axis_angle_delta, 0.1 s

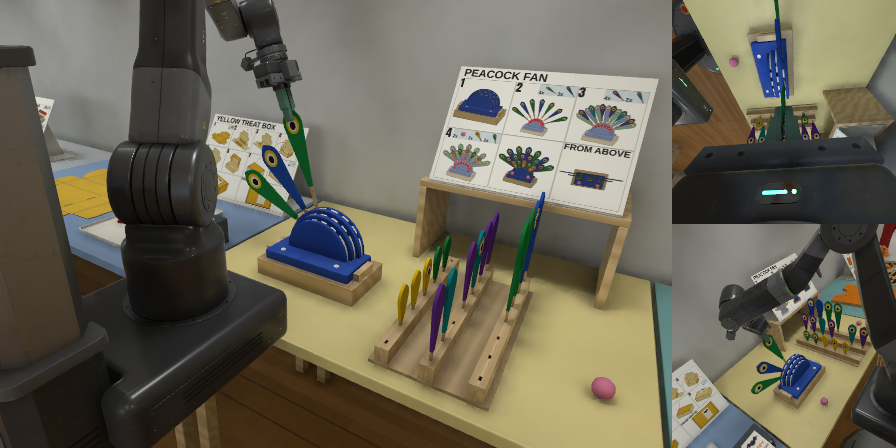R 517 132 375, 0 -34 -94, 100 1 0, 3. Base. Camera -319 -504 557, 79 47 -40, 53 -85 3

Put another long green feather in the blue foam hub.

position: 0.0 -0.6 -1.6; gripper: 0.0
base: 0.0 0.0 0.0
